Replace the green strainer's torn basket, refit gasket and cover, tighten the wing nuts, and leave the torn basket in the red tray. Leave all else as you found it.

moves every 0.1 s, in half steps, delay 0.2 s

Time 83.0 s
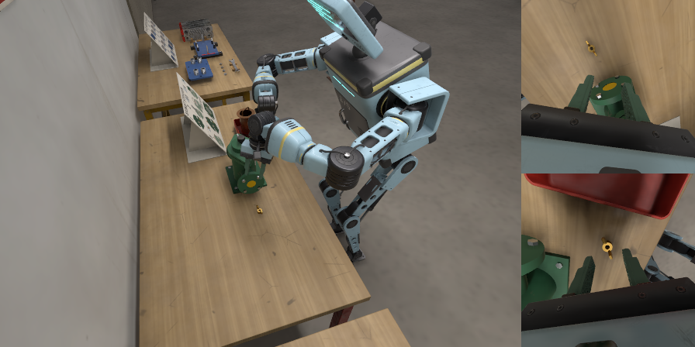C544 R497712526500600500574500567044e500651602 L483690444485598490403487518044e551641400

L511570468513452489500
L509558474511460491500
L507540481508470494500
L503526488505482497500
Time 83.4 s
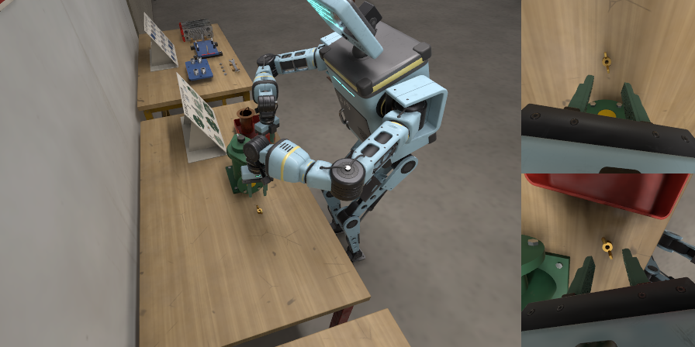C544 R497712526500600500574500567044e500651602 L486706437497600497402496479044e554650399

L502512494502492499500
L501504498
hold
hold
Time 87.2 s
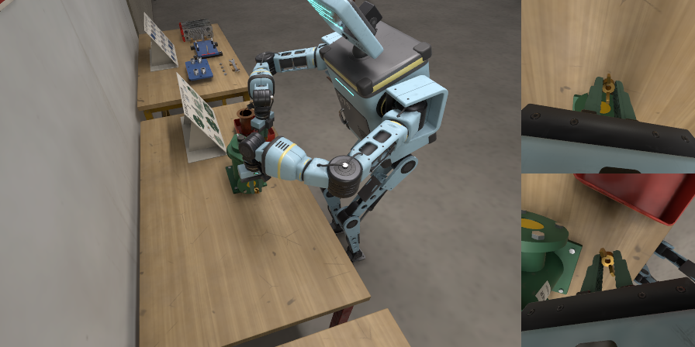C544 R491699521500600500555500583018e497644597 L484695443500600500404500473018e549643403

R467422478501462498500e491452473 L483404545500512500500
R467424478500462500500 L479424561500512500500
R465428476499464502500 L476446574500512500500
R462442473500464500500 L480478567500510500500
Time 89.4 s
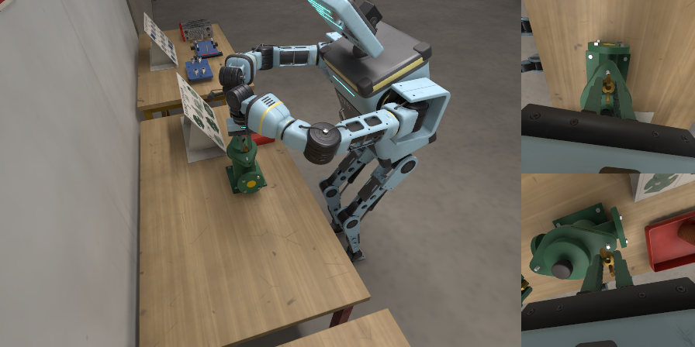C544 R466672504500600500482500598018e494629574 L476671466500600500401500488018e537631421

R500538500 L500538500
R500528500 L500528500
R500518500 L500518500
R502512501 L500510500
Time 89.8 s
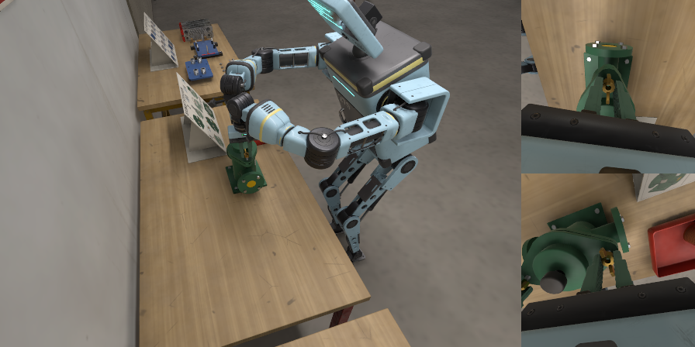C544 R466680504500600500482500598018e494633575 L476679466500600500401500488018e537635420

R502512501501506498500 L502512501500508500500
R502512501501544498500 L500508500500544500500
R500512500500582500500 L502508501501584498500
R501506498500600500500 L502506501501602498500
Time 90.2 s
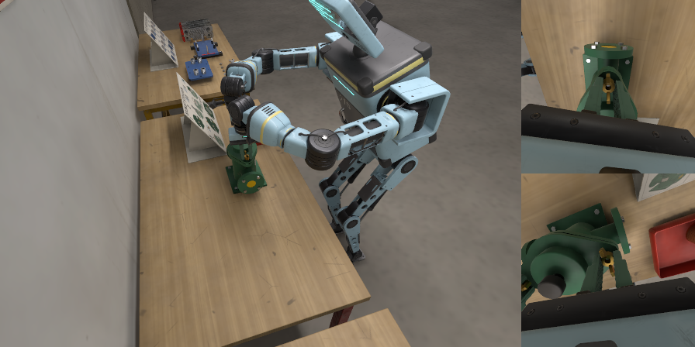C544 R466681504500600500495500600017e494634575 L476680466500600500400500501017e537636420

R501504498500598500500 L502506501501598498500
R500500500500562500500 L500502500501562498500
R500496500500522500500 L500496500
R500494500 L500496500500504500500
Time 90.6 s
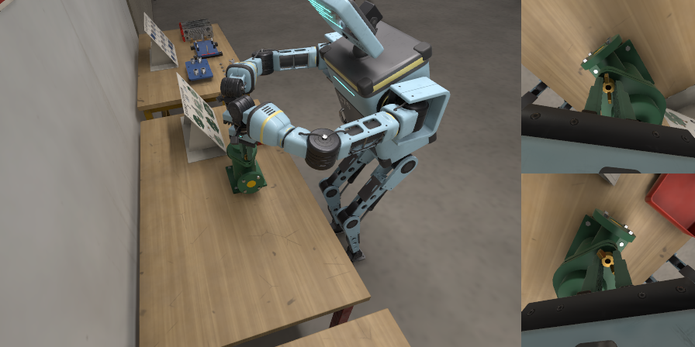C544 R466681504500600500555500584017e494634575 L477680466500600500420500560017e537635420

hold
hold
R500494500500500500527 L500496500500500500527
hold
hold
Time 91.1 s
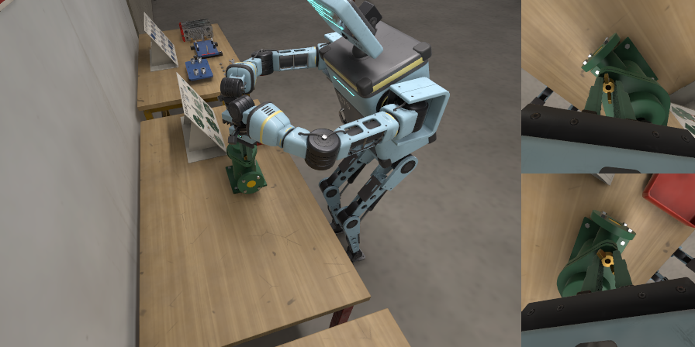C544 R466681504500600500556500583017e494634575 L477680466500600500421500562017e537635420

hold
hold
hold
R500496506 L506494500
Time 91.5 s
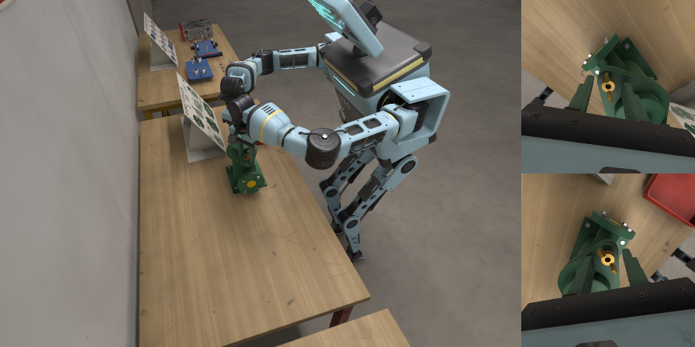C544 R466680504500600500556500583044e494634575 L477679466500600500421500562044e537635420

R500486516 L515486500
R495484528 L524484502
R489492534 L533492507
R492498537 L538498504
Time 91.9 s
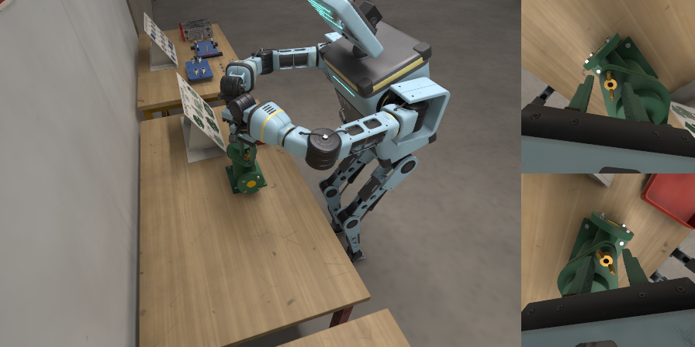C544 R466678506500600500556500583044e494633578 L479678466500600500421500562044e538634418

R506500537 L538502492
R523500529 L527502476
R537500516 L512500462
R545500496 L494500455
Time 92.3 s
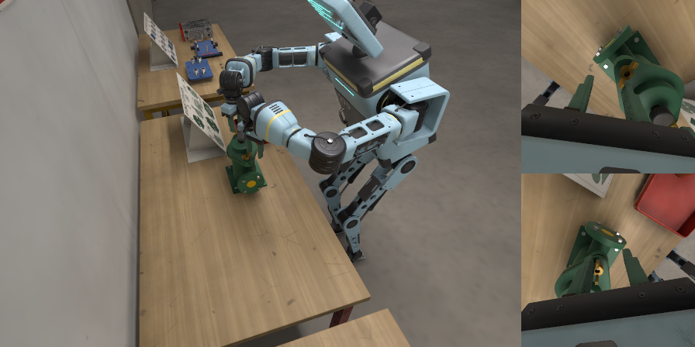C544 R465678514500600500556500583044e495633585 L486677466500600500421500562044e542635412

R544500475 L475500456
R533502461 L461500467
R518502455e497492464 L455500483
R497502460 L461502506
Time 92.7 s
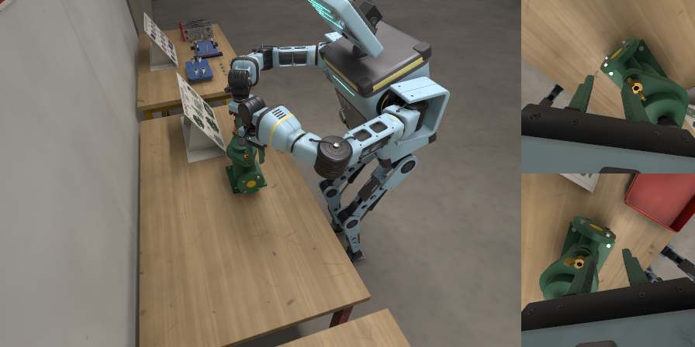C544 R474678512500600500557500582044e495634584 L484677458500600500421500562044e543635411

R477500469 L470502525
R463500484 L486502538
R454500502 L504500547
R455500519 L521500545
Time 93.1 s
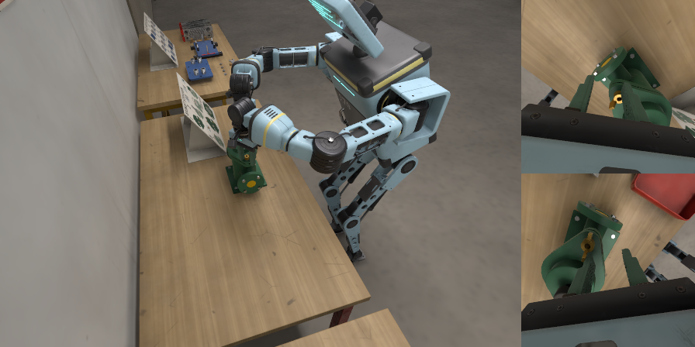C544 R472678504501600500556499583043e494632577 L477677459501600500421501562043e539634417

R463500536 L535500539
R480500544 L544502520
R499500541 L544502500
R521502531 L532500480
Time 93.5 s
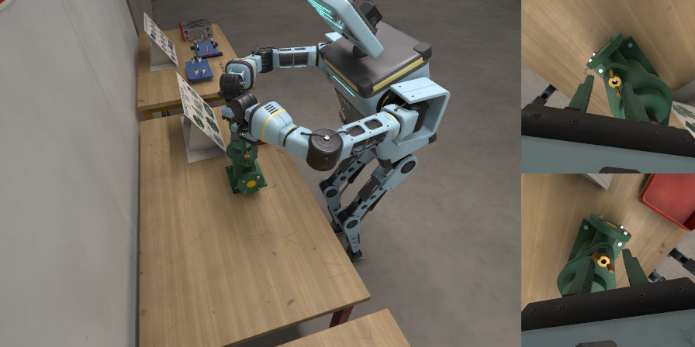C544 R464678509500600500556500583044e494632580 L481677467500600499421500562044e539635416

R536502520 L518500464
R545502502 L500500456
R546500482 L482500454
R538500467 L467500462500500500500
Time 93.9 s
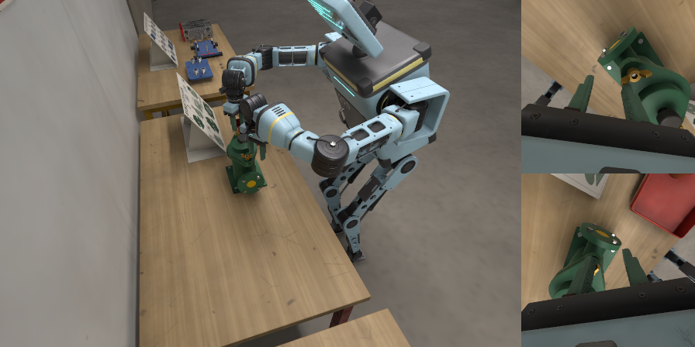C544 R469678515500600500557500582044e495633587 L487678463500600500421500562044e543636410

R524500457 L457500476
R505500458 L457500499
R485500465 L464500519
R468500479 L478500533
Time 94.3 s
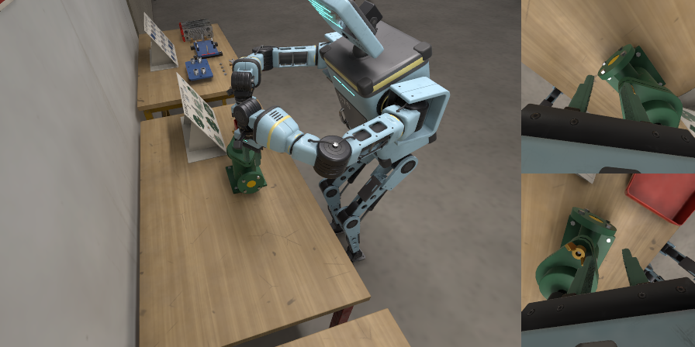C544 R475678508500600500556500583043e494633581 L480678456500600500421500562044e541635413

R456500494 L499500543
R453502512 L517502544
R459502530 L533502540
R472500542 L542502528
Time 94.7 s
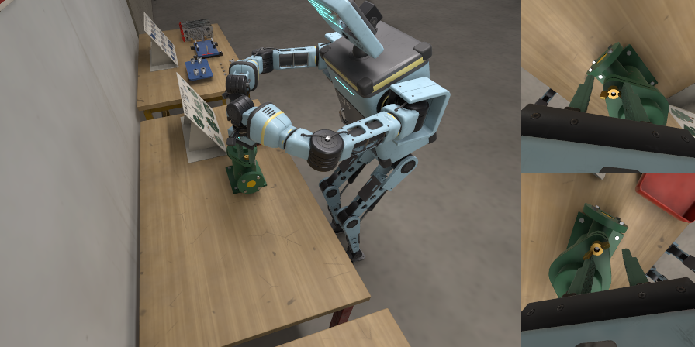C544 R468678505501600500556499583043e494633576 L477677463500600500421500562044e538634418

R492500545 L543500508
R513500535 L535500485
R531500525 L523500469
R543500508 L505500458
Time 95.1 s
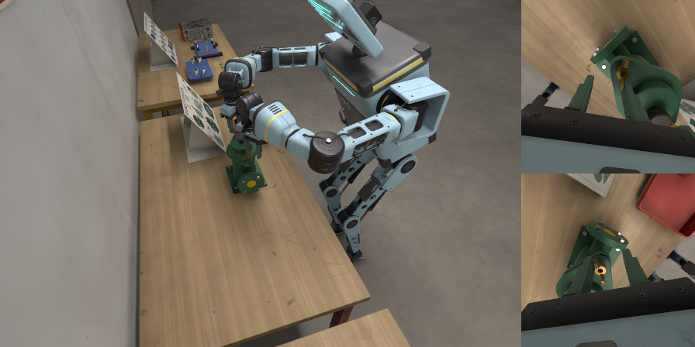C544 R464679513500600500556500583044e494633584 L485678467500600500421500562044e541636413

R548500490 L488500453
R541502472 L472500459
R530502458 L459500468
R512500456 L456500488
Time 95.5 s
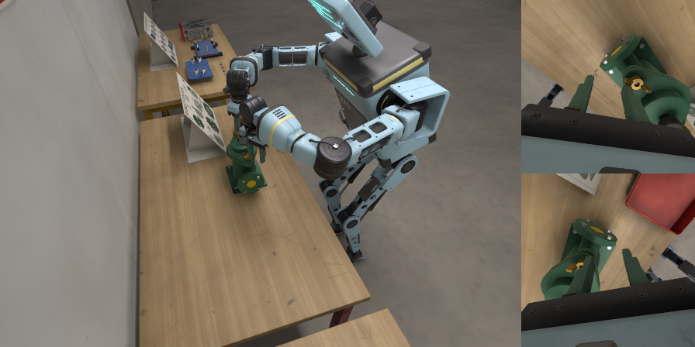C544 R473679513500600500557500582044e495634585 L485678459500600500422500562044e543636410

R490500462 L461502512
R472500474 L475500530
R459500489 L491500541
R455500506 L509500544
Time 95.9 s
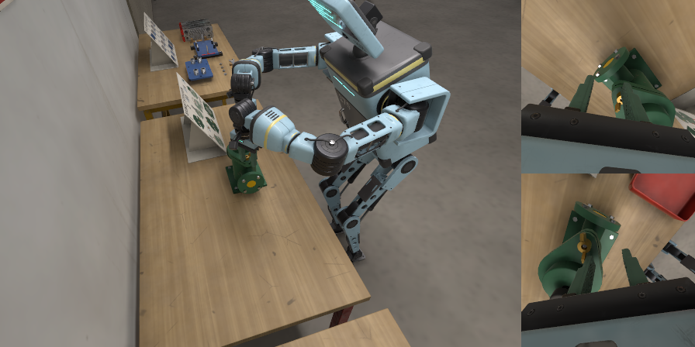C544 R474679505500600500556499583043e494634577 L477678458501600500422500562043e539635416

R456500525 L525500544
R467500539 L539502533
R485500546 L544502514
R508502539 L539500492e517498467
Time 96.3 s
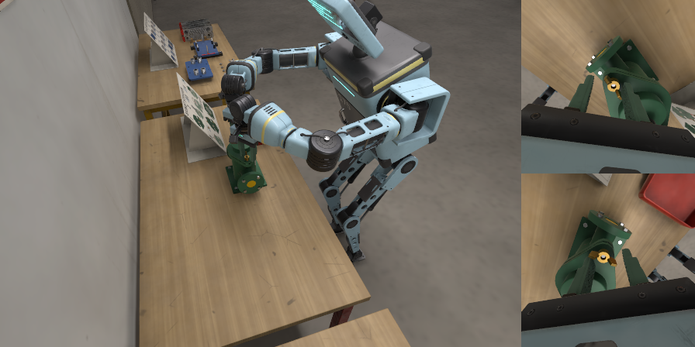C544 R465679507501600500556500583044e494633579 L480678467500600500421500562044e539635417

R525502530 L528500474
R539500515e503496528 L512500462
R547500496 L494500453
R544500477 L477500456
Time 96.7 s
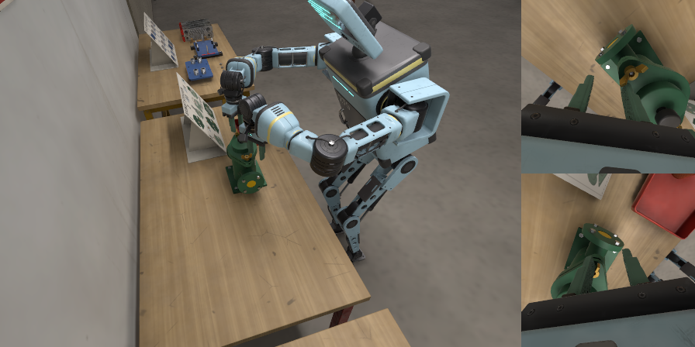C544 R467679515500600500556500583044e495634587 L487678464500600500422500562044e543635411

R535502462 L464502465
R518500455 L457500482
R497500460 L458500501
R479500471 L471500523
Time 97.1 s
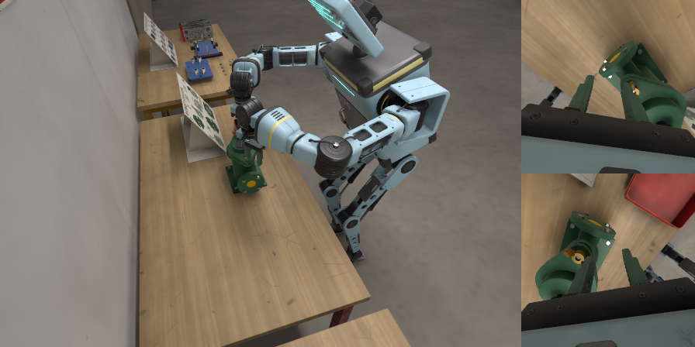C544 R475679509500600500556500583043e494633582 L482678457500600500422500562044e542635412

R464502488 L488502536
R465502499 L499502535
R481500503
R493500502 L502500509
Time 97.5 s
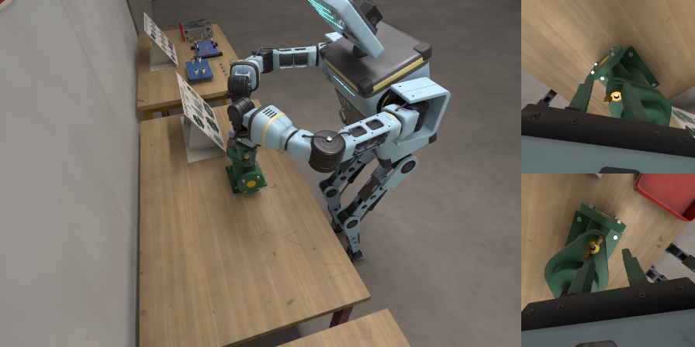C544 R470679505501600500556499583043e494633577 L477678461500600500421500562043e539634417

hold
hold
hold
R496500501500486500500 L498500506500484500500
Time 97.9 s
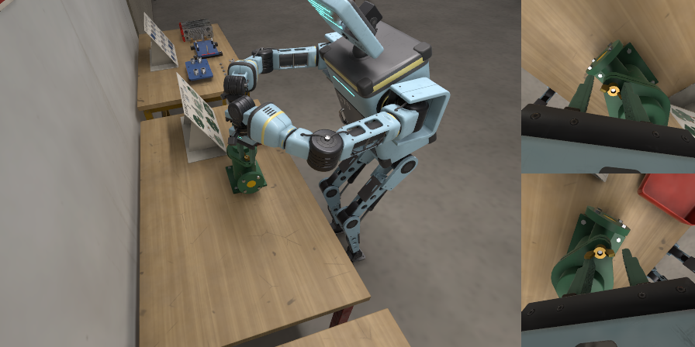C544 R469679505501600500556500583044e494633577 L477678462500600500421500562044e539634417

R494500498500468500500 L498500508500468500500
R494500500500462500500 L500500508502462501500
R495500503500460500500 L503500505502462501500
R495500503500460500500 L503500503500460500500
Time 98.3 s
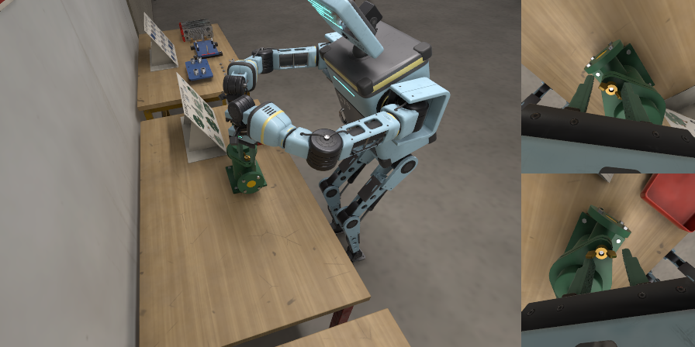C544 R468679505501600500543500590044e494633576 L477678464500600500413500549044e538634418

R495500503500462500500 L503500505500460500500
R495500503500462500500 L502502507500462500500
R495500503500462500500 L503502505500462500500
R494500500500462500500 L503500505500462500500
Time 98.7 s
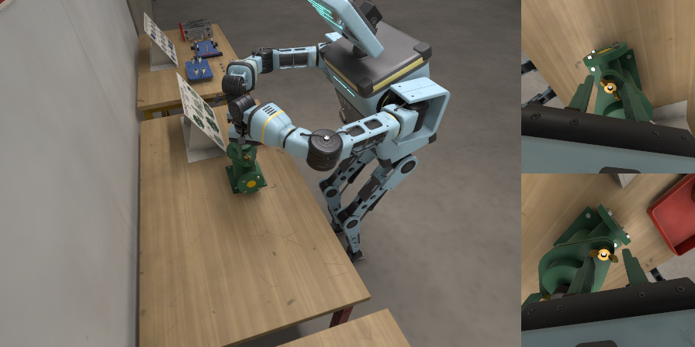C544 R467679505501600500514500599044e494633576 L477678465499600500402499521044e538635418

R494500500500462500500 L500500506500462500500
R494504498500460500500 L498504506500462500500
R497510497500462500492 L496508505500464500492
R500514494500464500500 L493512502500474500500
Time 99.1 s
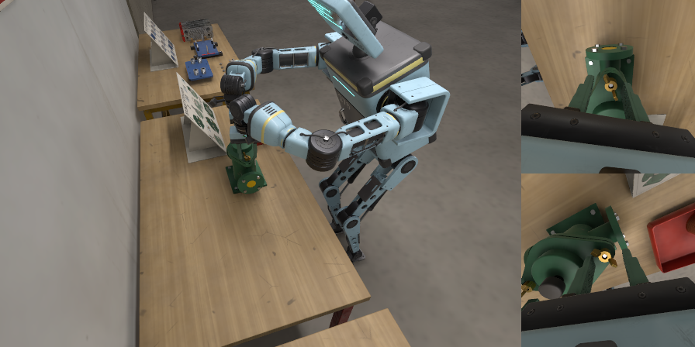C544 R466679505500600500485500599044e494633576 L478679466500600500400500492044e538636419

R502514492500468500500 L492514498500486500500
R502510494500482500500 L497510497500494500500
R501506498 L500506500
hold
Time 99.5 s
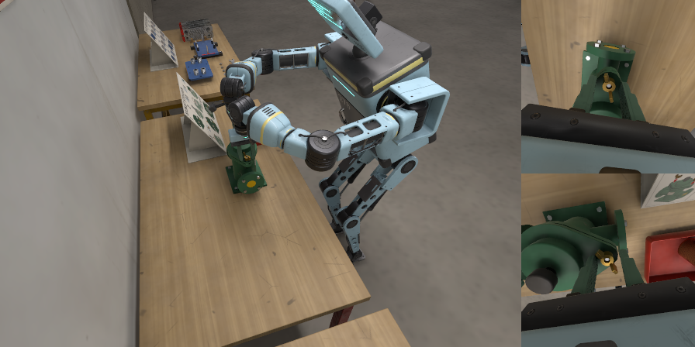C544 R466682504500600500461500592036e494634575 L476681466500600500403500475036e538637420

hold
R500502500502500501464 L500502500501500498464
hold
hold
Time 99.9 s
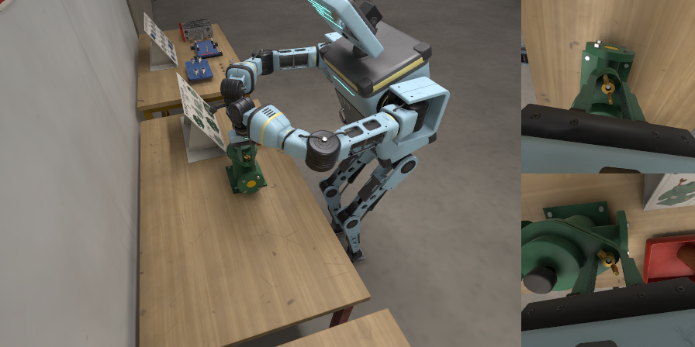C544 R466682504500600500460500592031e494634575 L476681466500600500403500475032e538637420

hold
R501502498500506500500 L499502502500506500500
R501502498500534500500 L499502502500532500500
R501502498500566500500 L499502502500562500500
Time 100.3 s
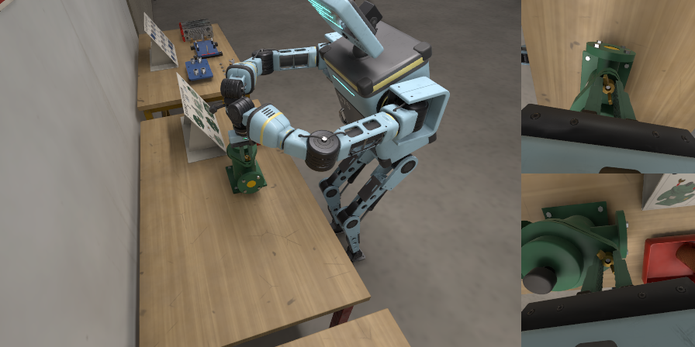C544 R466682504500600500462500592017e494634575 L476681466500600500403500476017e538637420

R501502498500580500500 L500502500500576500500
R501502498499582502500 L500502500500578500500
R500502500499584502500 L500502500500578500500
R500502500499586502500 L500502500500578500500
